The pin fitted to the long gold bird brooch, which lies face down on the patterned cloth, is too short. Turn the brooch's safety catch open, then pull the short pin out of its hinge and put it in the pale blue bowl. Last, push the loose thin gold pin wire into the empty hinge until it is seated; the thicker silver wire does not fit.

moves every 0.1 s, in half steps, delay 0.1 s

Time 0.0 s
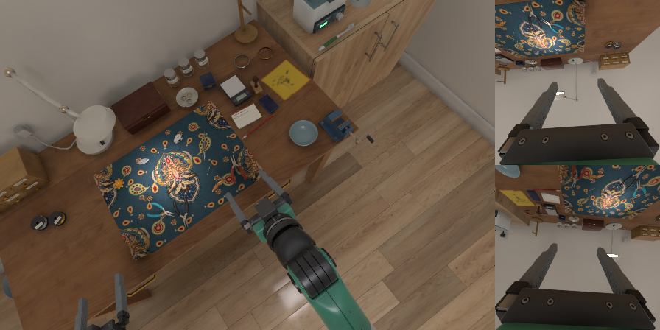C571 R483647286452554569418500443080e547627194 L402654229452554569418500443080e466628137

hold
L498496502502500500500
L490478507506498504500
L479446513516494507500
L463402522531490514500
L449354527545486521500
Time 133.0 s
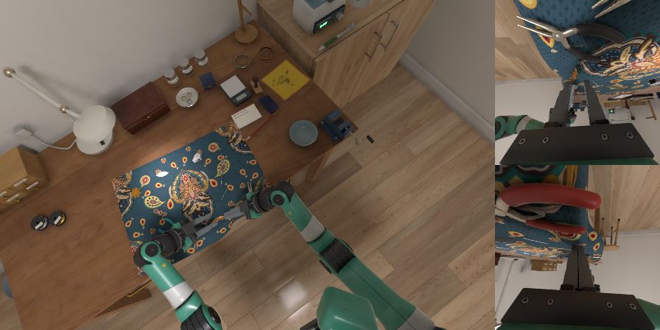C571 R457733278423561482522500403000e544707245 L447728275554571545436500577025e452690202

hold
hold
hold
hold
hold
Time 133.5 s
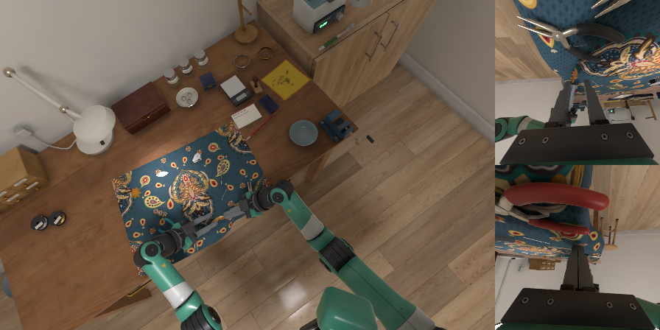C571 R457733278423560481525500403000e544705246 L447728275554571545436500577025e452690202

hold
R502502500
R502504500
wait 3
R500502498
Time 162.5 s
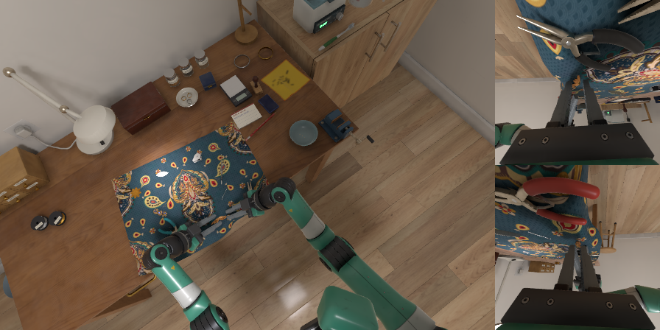C571 R460729279426564481525500403010e544704247 L450734275552570548432500574020e455700200

L500502500500500500497
hold
hold
hold
L502502500500500500497
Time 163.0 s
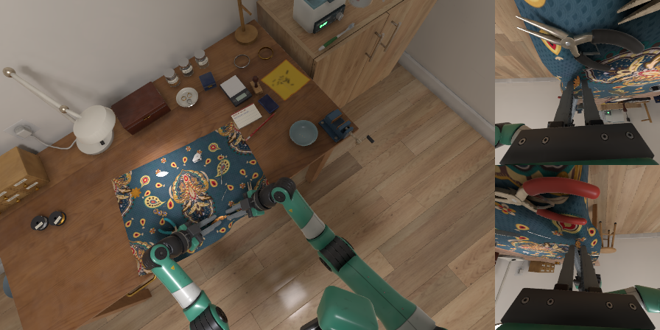C571 R460729279426564481525500403010e544704247 L450734275552570548432500574015e454699200

hold
L502502498498500500497
hold
L500502500498500502497
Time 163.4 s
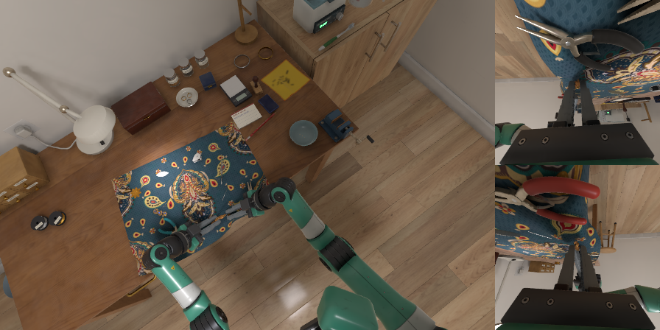C571 R460729279426564481525500403010e544704247 L450734275552570548432500574009e454700200

hold
hold
L500502500500500500500
hold
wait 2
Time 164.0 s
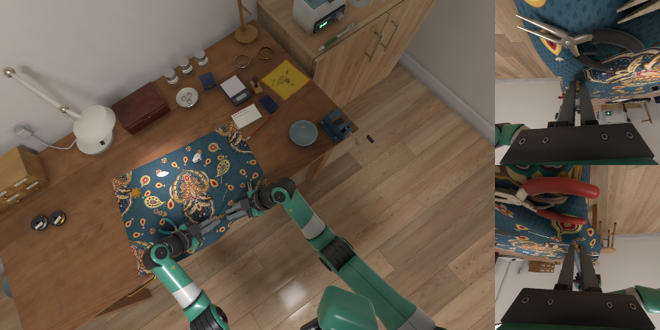C571 R460729279426564481525500403010e544704247 L450734275552571548432500574006e455699200

R508496500500492500500 L502498498
R516494497500484500500 L502492498500502500500
R520496495500480500500 L506490494500510500500
R518500493500480500500 L508488492500520500500
R512502493500484500500 L509490487500524500500
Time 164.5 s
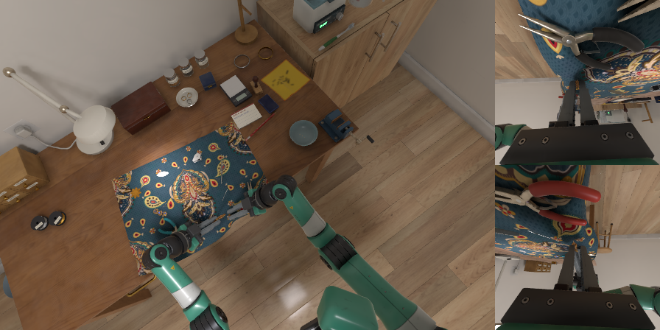C571 R462729278427564477530500405010e544702248 L450733275553571547433500574006e454699200

R508504496500488500500 L509490485500526500500
L507492488500520500500
R502502498 L506494492500514500500
hold
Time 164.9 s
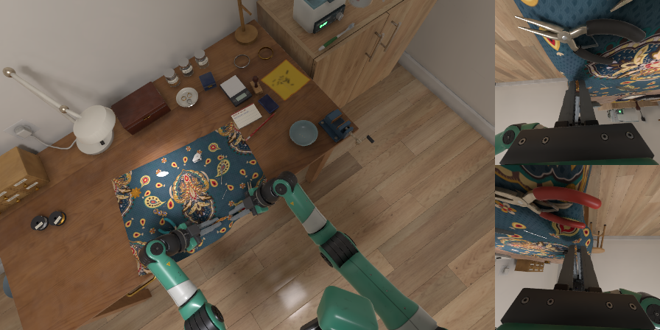C571 R463729277429564472537500407010e544700250 L452731273558571540443500582006e453692202

hold
hold
hold
hold
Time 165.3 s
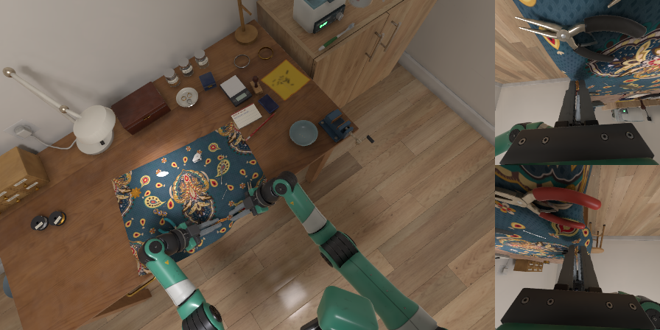C571 R463729277429564471538500407010e544700250 L452731273560571538446500584006e452689203

R496504498500498500500
R492508496500498500503
R488510493500496500500
R486510493
R488506493500498500497
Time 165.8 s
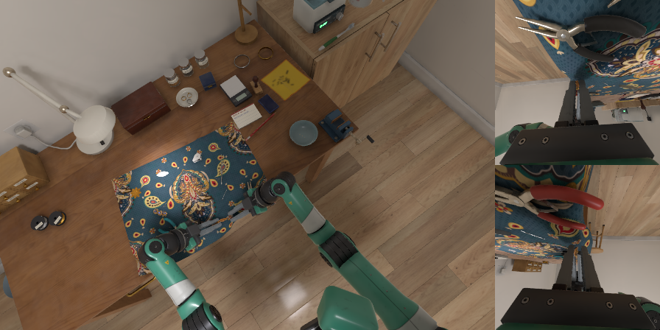C571 R462730277429564470539500408013e544699250 L452731273559571538446500584006e452689203

R488502495
R490500497500500500497
hold
hold
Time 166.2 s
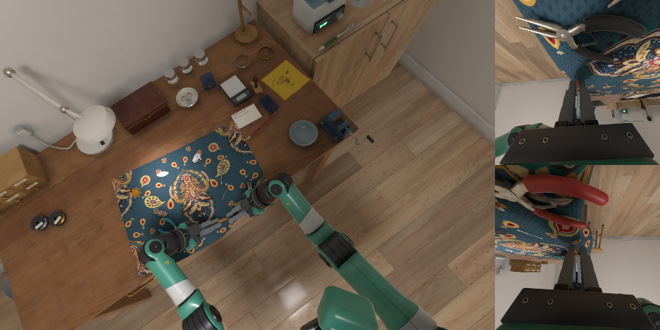C571 R460731276430564470540500408010e543698250 L452731273559571538446500584006e452689203

hold
hold
R500500498500500500490
hold
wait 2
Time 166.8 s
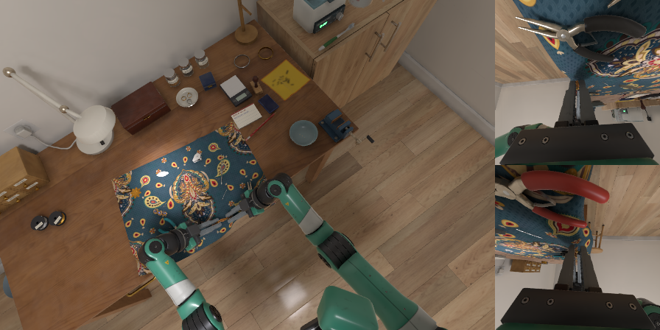C571 R460731276430564470540500408003e542697249 L452731273559571538446500584006e452689203

hold
hold
R500500500
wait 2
R502500502
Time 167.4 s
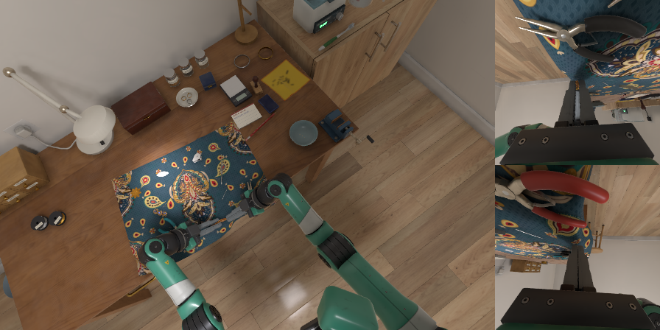C571 R460731276430564470540500408000e542697249 L452731273560571538446500584006e452689203

hold
R504502502
R504502502
R506502502
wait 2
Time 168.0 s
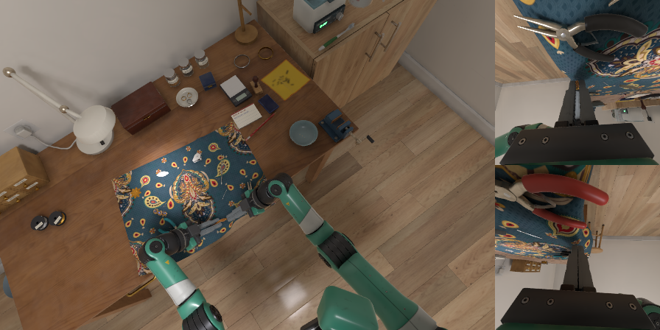C571 R460731276429564470540500408000e543698249 L452731273560571538446500584006e452689203

hold
hold
hold
hold
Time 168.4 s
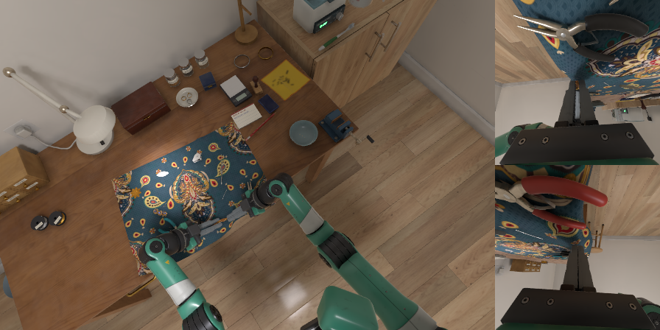C571 R461731276429564470540500408000e543698249 L452731273560570538446500584006e452689203

hold
R500500502
R498500500
hold
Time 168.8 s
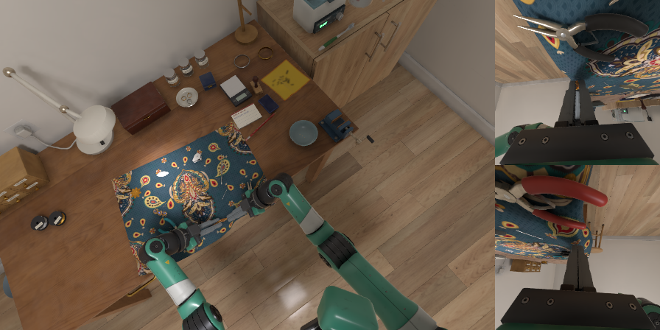C571 R461731276429564470540500408000e543698249 L452731273560571538446500584006e453689203

R496500498
hold
R496498498
R496498498
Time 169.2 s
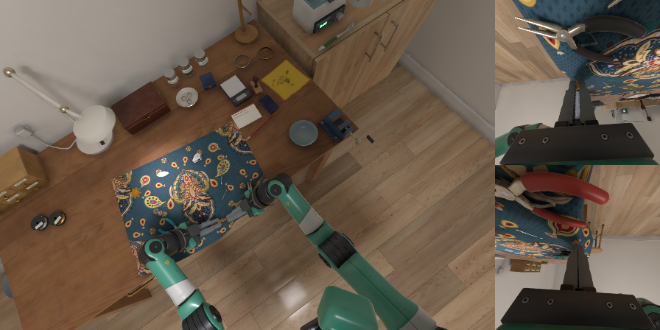C571 R460731276430564470540500408000e542697249 L452731273559571538446500584006e452689203

R496498498
hold
hold
hold
hold
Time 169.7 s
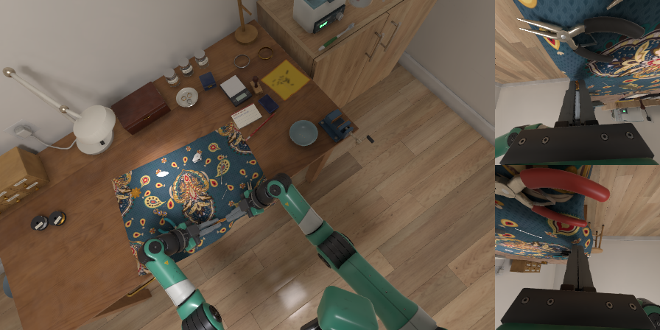C571 R460731276430564470540500408000e542697249 L452731273559571538446500584006e452689203

hold
hold
L504502500500500500497
hold
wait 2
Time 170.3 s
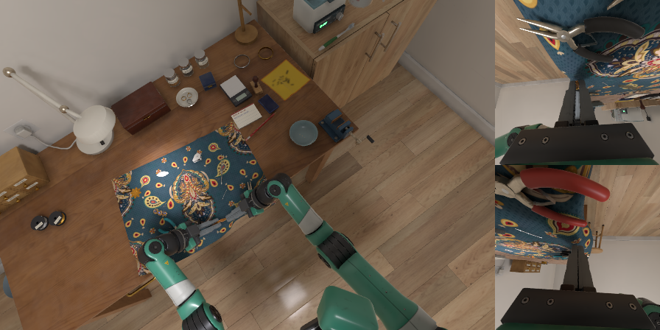C571 R460731276430565470540500408000e542697249 L452731272559571539445500584006e452690203

hold
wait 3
R500500500
R502502502
R506502502
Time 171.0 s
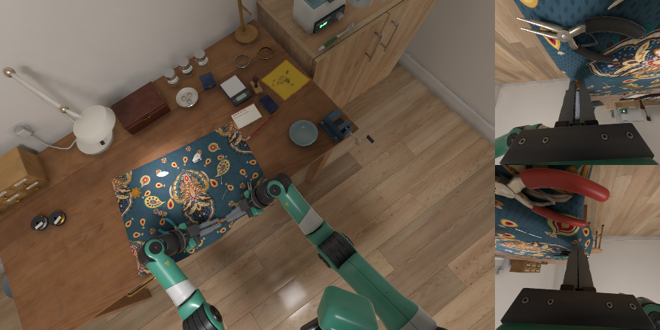C571 R460731276430565470540500408000e542697249 L452731272559571539445500584006e452690203

R506502504
R508502504 L500500500
R508502504
R506502504
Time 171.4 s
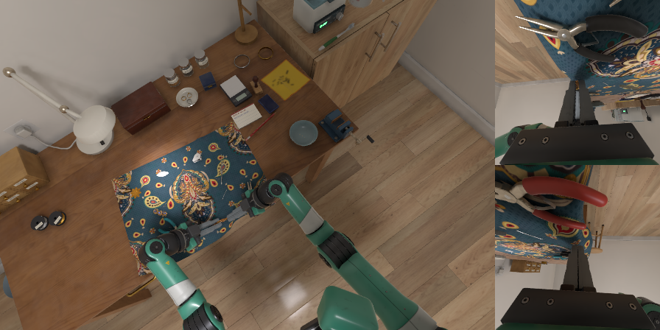C571 R461731276430564470540500408000e543698250 L452731273559571538446500584006e453690203

R506502504
hold
hold
hold
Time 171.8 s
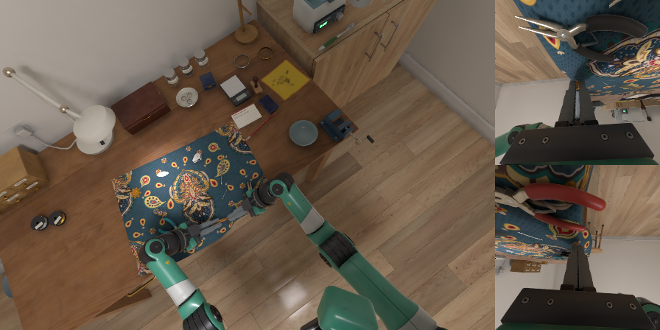C571 R461731276430564470540500408000e543698250 L452731273559571538446500584006e453690203

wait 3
R500500500
R498500500500500500500
R496498498
R494498498
R494498498
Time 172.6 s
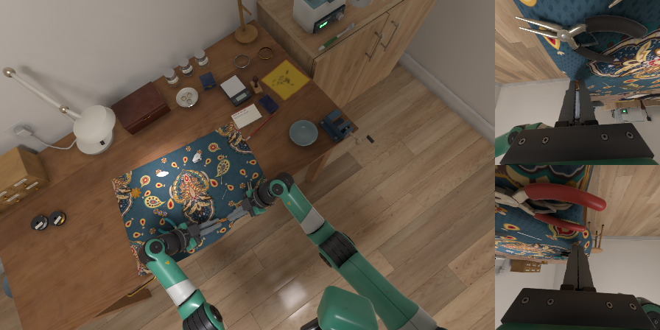C571 R461731276429564470540500408000e543698250 L452731273559571538446500584006e452690203

R492498496500500502500
R492498496
R492496494498500502500
R492496494
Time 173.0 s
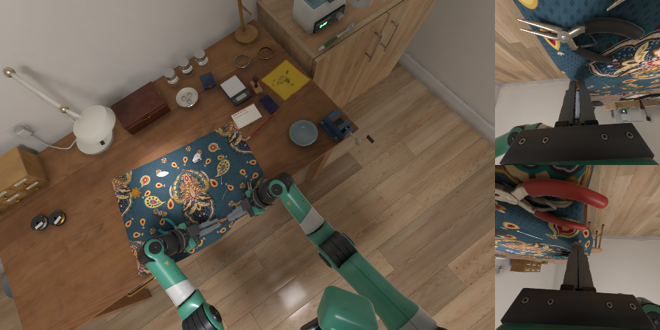C571 R461731276429564470540500408000e543698250 L451731272559571539445500584006e452690203

hold
R492498496
hold
hold
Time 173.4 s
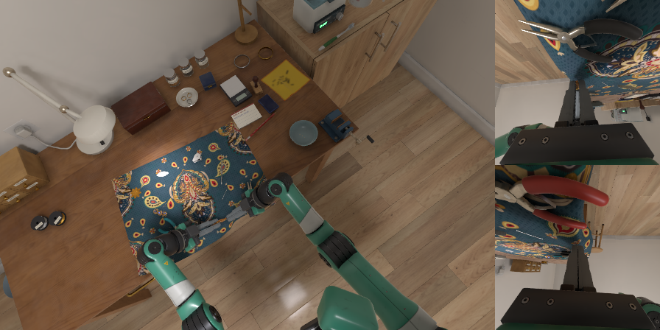C571 R460731276429564469540500408000e543697250 L451731272559571539445500584006e452690203

R494498496
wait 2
R496498496
R498498496
R500500498
R500500498498500504500
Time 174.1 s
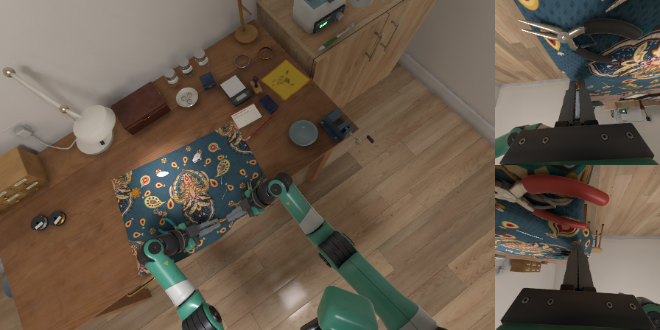C571 R460731276429564469540500408000e543697250 L451731272559571539445500584006e452690203

R502500498
hold
R502500498
hold
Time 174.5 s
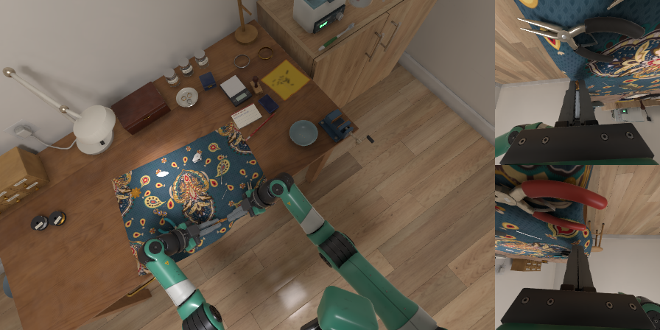C571 R461731276429563469540500408000e543698250 L452731272559571538446500584006e452690203

hold
hold
hold
hold
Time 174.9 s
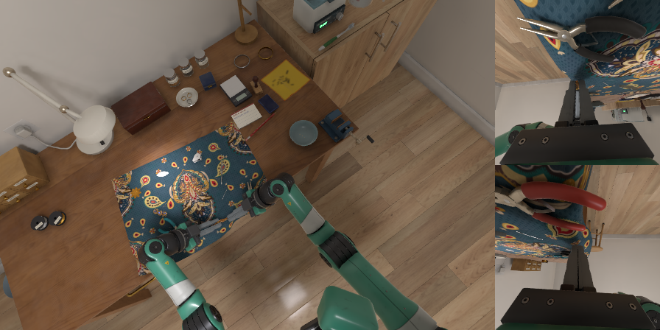C571 R461731276428563469539500408000e543699250 L452731272559571538446500584006e452690203

hold
hold
R496498498
hold
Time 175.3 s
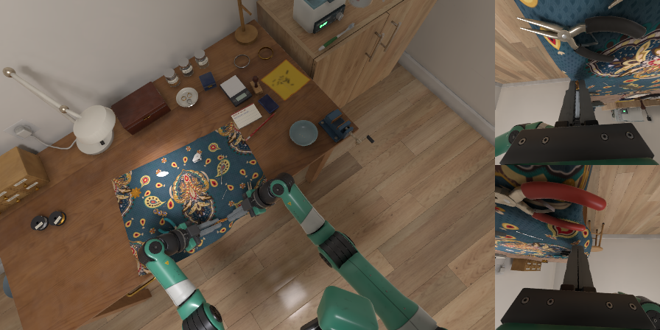C571 R461731276428563469539500408000e543699250 L452731272559571538446500584006e452690203

R494498498
R496498498
R496498498
hold
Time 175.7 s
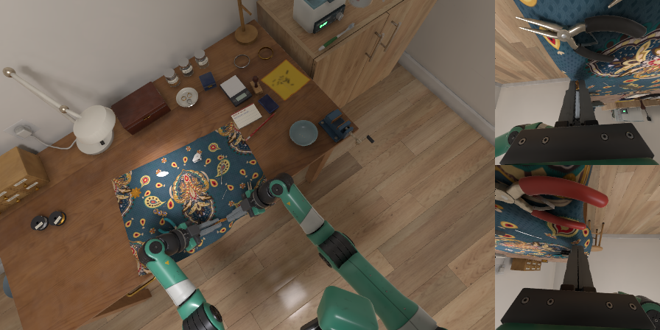C571 R460731276428562469540500408000e543698250 L452731273559571538446500584006e452690203

hold
hold
hold
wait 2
R500500500502500498500
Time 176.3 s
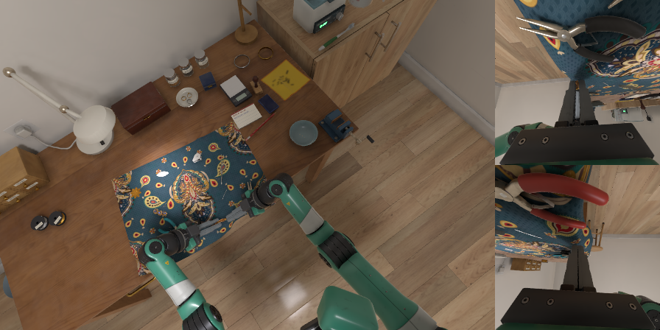C571 R460731275428562469540500408000e543698250 L452731272559571539446500584006e452690203

hold
hold
hold
hold
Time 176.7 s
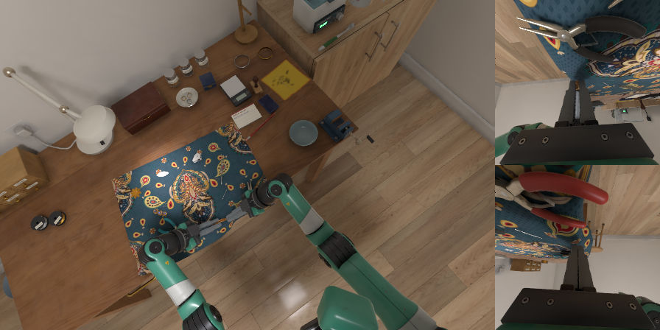C571 R460731275429563469540500408000e543698249 L452731273559571539446500584006e452690203

hold
R498500498
R496498498
hold
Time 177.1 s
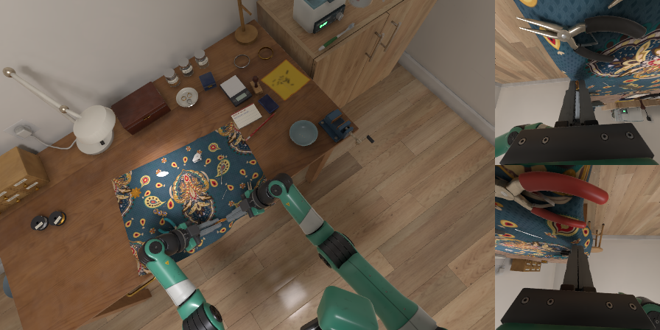C571 R460731275429563470540500408000e543698249 L452731272559571539446500584006e452690203

R494498498
hold
R494498496
hold
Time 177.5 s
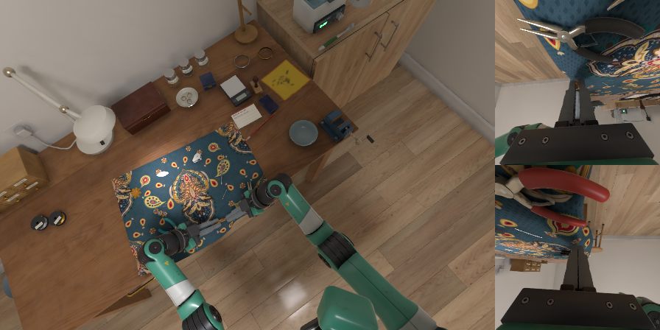C571 R460731275429564469540500408000e542697249 L452731272559571539445500584006e452690203

hold
R496498498
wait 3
R494498496
hold
R492498496
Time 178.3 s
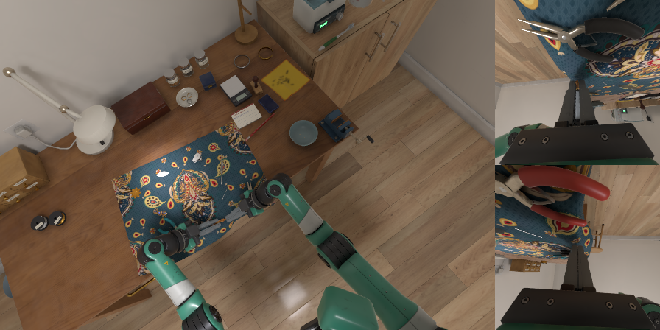C571 R460731275429564469540500408000e542697249 L451731272559571539446500584006e452690203

R490498497
R490496497
hold
R490496497
